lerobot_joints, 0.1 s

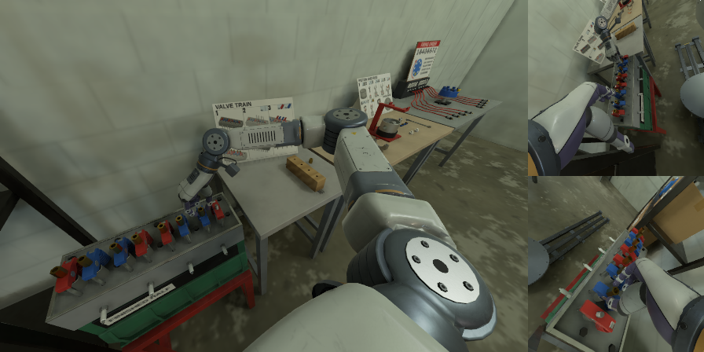R joints 95 50 -99 102 117 -56 -44, 505 -128 121, 0 0 -100, 4 100 0, 12, tips 15 27 124, 15 66 125, 6 43 74, -10 40 66, -21 39 59. L joints 65 64 -21 112 113 -102 -17, 410 284 321, 1 0 -100, -34 94 0, 96, tips 15 12 123, 21 -106 124, 4 -106 125, -13 -107 122, -28 -104 102. Torso joints 629. Base. Head -40 40. Camera 115 -55 550, 59 -49 -65, -64 -77 0
{"right_j1.pos": 95.5, "right_j2.pos": 49.5, "right_j3.pos": -99.3, "right_j4.pos": 102.2, "right_j5.pos": 117.3, "right_j6.pos": -55.6, "right_j7.pos": -44.4, "right_grip.pos": 13, "right_thumb_x.pos": 14.6, "right_thumb_y.pos": 27.3, "right_thumb_z.pos": 124.0, "right_index_x.pos": 15.0, "right_index_y.pos": 66.1, "right_index_z.pos": 125.1, "right_middle_x.pos": 6.4, "right_middle_y.pos": 43.3, "right_middle_z.pos": 74.1, "right_ring_x.pos": -10.0, "right_ring_y.pos": 39.9, "right_ring_z.pos": 65.8, "right_little_x.pos": -21.5, "right_little_y.pos": 39.3, "right_little_z.pos": 59.2, "left_j1.pos": 65.0, "left_j2.pos": 64.0, "left_j3.pos": -20.9, "left_j4.pos": 112.1, "left_j5.pos": 113.0, "left_j6.pos": -101.7, "left_j7.pos": -17.4, "left_grip.pos": 100, "left_thumb_x.pos": 15.0, "left_thumb_y.pos": 12.0, "left_thumb_z.pos": 123.1, "left_index_x.pos": 21.1, "left_index_y.pos": -105.7, "left_index_z.pos": 124.2, "left_middle_x.pos": 4.0, "left_middle_y.pos": -106.2, "left_middle_z.pos": 125.3, "left_ring_x.pos": -12.5, "left_ring_y.pos": -106.9, "left_ring_z.pos": 121.5, "left_little_x.pos": -28.1, "left_little_y.pos": -104.4, "left_little_z.pos": 102.2, "t1.pos": 628.7, "forward.pos": 0.0, "left.pos": 0.0, "turn_left.pos": 0.0, "pan.pos": -39.8, "tilt.pos": 40.2}

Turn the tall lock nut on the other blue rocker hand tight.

{"right_j1.pos": 91.1, "right_j2.pos": 42.8, "right_j3.pos": -93.9, "right_j4.pos": 91.3, "right_j5.pos": 125.3, "right_j6.pos": -72.7, "right_j7.pos": -71.1, "right_grip.pos": 12, "right_thumb_x.pos": 14.7, "right_thumb_y.pos": 26.5, "right_thumb_z.pos": 124.0, "right_index_x.pos": 14.8, "right_index_y.pos": 65.7, "right_index_z.pos": 125.1, "right_middle_x.pos": 6.3, "right_middle_y.pos": 43.5, "right_middle_z.pos": 74.3, "right_ring_x.pos": -10.1, "right_ring_y.pos": 39.9, "right_ring_z.pos": 65.8, "right_little_x.pos": -20.9, "right_little_y.pos": 38.6, "right_little_z.pos": 58.6, "left_j1.pos": 64.8, "left_j2.pos": 64.0, "left_j3.pos": -20.9, "left_j4.pos": 112.1, "left_j5.pos": 113.0, "left_j6.pos": -101.6, "left_j7.pos": -17.6, "left_grip.pos": 100, "left_thumb_x.pos": 15.0, "left_thumb_y.pos": 12.0, "left_thumb_z.pos": 123.1, "left_index_x.pos": 21.1, "left_index_y.pos": -105.6, "left_index_z.pos": 124.2, "left_middle_x.pos": 4.0, "left_middle_y.pos": -106.2, "left_middle_z.pos": 125.3, "left_ring_x.pos": -12.6, "left_ring_y.pos": -106.9, "left_ring_z.pos": 121.5, "left_little_x.pos": -28.2, "left_little_y.pos": -104.4, "left_little_z.pos": 102.2, "t1.pos": 628.5, "forward.pos": -0.1, "left.pos": -0.2, "turn_left.pos": 0.0, "pan.pos": -39.8, "tilt.pos": 40.2}
